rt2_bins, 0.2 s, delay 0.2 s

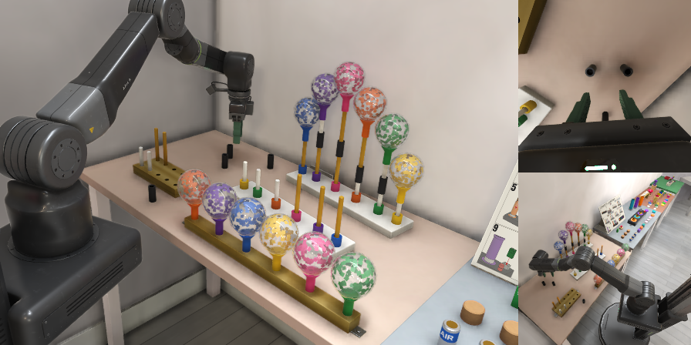R 768 -51 98, -1 0 -100, 94 34 -1, 51. Base. Camera -518 -669 661, 83 35 -43, 41 -91 4

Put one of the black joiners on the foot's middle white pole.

0 135 138 120 128 128 128 137 128 128 128
